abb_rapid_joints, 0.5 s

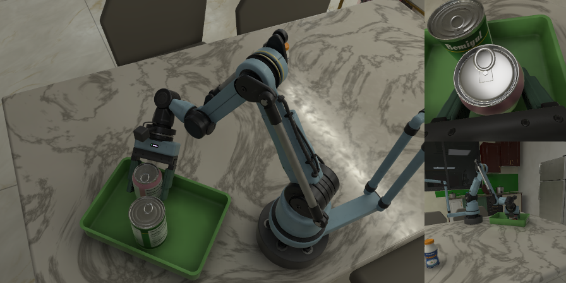R joints -25 37 150 47 109 74, 213 266 56, -59 49 -64, 64 77 0, 69. Camera -249 351 829, 54 -29 -79, -42 -91 4
MoveAbsJ [-25.4,36.9,149.9,47.1,108.7,73.8], vmax, fine, tool0;
g_MoveTo 69.5;

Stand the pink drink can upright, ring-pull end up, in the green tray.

MoveAbsJ [-25.4,36.9,149.9,47.1,108.7,73.6], vmax, fine, tool0;
g_MoveTo 94.0;
